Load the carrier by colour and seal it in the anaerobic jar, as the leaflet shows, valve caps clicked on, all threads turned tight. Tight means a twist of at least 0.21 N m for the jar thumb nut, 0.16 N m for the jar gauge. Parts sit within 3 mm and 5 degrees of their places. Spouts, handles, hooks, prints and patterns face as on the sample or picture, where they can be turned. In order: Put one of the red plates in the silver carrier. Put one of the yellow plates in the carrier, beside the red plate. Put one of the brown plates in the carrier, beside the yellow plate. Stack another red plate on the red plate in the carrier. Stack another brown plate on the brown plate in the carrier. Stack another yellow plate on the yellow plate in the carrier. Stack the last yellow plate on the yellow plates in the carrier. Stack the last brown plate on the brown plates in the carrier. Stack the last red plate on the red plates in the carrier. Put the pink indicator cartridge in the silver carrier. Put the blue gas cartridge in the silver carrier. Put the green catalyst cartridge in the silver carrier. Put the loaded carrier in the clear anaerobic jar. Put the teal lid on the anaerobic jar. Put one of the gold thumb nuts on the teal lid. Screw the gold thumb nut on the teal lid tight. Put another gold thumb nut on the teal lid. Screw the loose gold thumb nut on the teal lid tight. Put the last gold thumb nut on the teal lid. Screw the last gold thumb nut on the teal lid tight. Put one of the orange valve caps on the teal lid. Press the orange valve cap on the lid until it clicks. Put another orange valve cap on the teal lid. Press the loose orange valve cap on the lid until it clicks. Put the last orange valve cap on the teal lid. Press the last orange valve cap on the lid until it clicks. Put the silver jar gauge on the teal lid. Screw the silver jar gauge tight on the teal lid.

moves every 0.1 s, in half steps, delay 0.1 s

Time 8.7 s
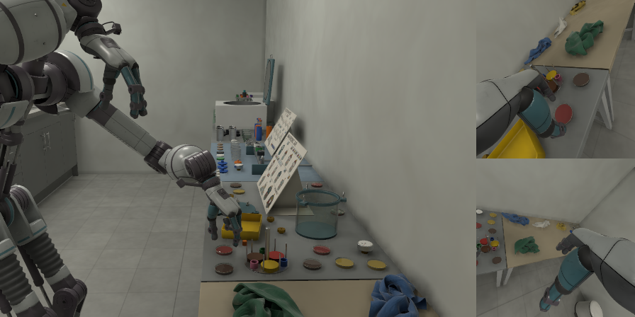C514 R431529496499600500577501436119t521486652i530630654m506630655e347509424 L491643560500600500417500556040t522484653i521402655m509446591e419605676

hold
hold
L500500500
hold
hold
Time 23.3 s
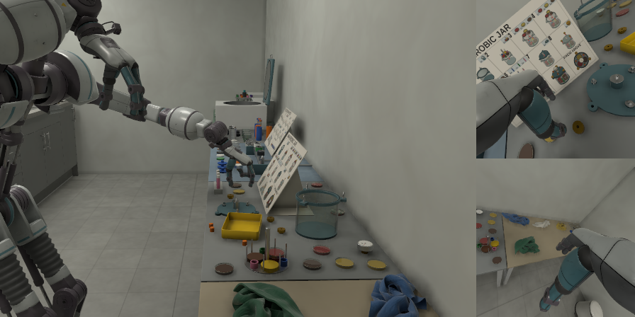C514 R431529497499600500577501436119t521486652i530630654m506630655e347510424 L502639698500600500401500511043t522486653i522398654m509446593e375561751

L491524541
L496510520
hold
hold
hold
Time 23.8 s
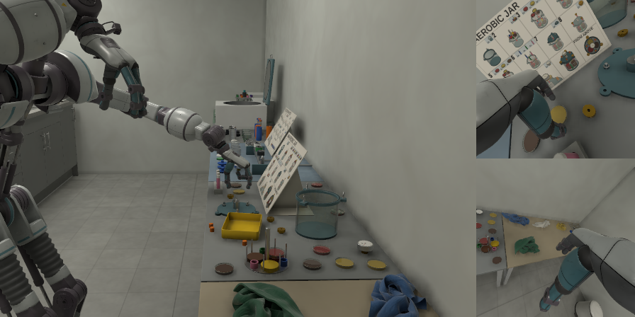C514 R431529496499600500577501436119t521486652i530630654m506630655e347510424 L500644707501600500400501507044t522486653i522398654m509446593e372558753

hold
L500500500500498500500
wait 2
L500514498
L500526498
L500530498
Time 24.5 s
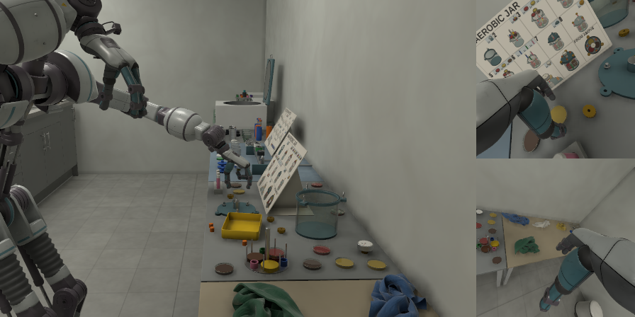C514 R431529496499600500577501436119t521486652i530630654m506630655e347509424 L500645707501600500400501506044t522486653i522398654m509446593e372559753

L502520500
L500512500
hold
hold
L500500500
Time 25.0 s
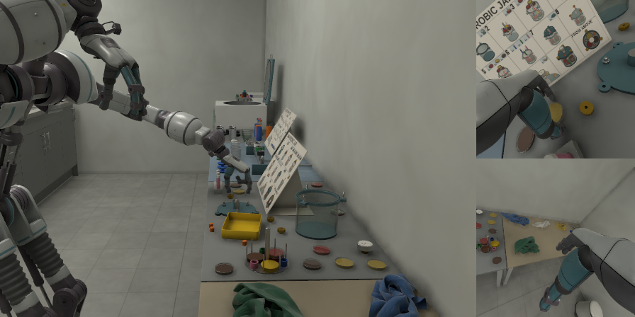C514 R431529496499600500577501436119t521486652i530630654m506630655e347510424 L500649707500600500400500506044t522486653i522398654m509446593e373561752

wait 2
Lt500498500i500502500
Lt500495500i500505500
hold
Lt500495500i500505500
Lt500496500i500505500
Lt500496500i500505500
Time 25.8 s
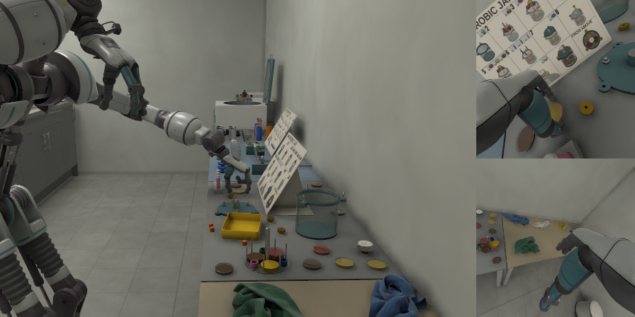C514 R431529496499600500577501436119t521486652i530630654m506630655e347510424 L500649707500600500400500506035t522481653i522404655m509446593e373561752

Li500505500
Lt500496500i501505500
Li501505500
Lt500498500i500502500
Lt500494499i500505499m500500497
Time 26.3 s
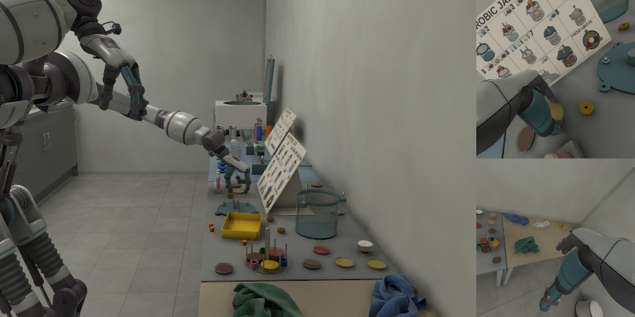C514 R431529496499600500577501436119t521486652i530630654m506630655e347510424 L500649707500600500400500506031t522479653i522409655m509446593e373561752

Lt501490498i501509498m500501496
Lt501490499
Lt501489499i501510499m500500496
Lm500500496
Lm500500496
Lm500500496
